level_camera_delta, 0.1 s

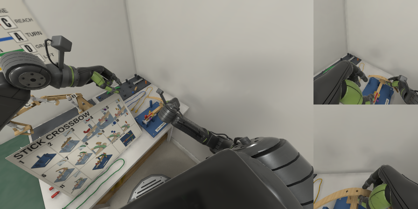R 64 497 445, -34 74 59, 85 -2 52, 7, tips 17 31 124, 16 60 126, 7 44 63, -11 43 56, -22 42 51. L -152 262 322, 66 75 4, 7 -1 -100, 19, tips 15 -23 124, 15 -71 126, 6 -43 74, -10 -40 66, -21 -39 60. Base. Head -24 49. Camera 626, 0 75 66, 100 0 0

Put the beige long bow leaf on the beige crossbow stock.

R501502500500500500493t500504499i500495498m500500502r500499501l501499501 L500500500500500500499t501500500i500500500m500500500r500500500l499500499 B500500500
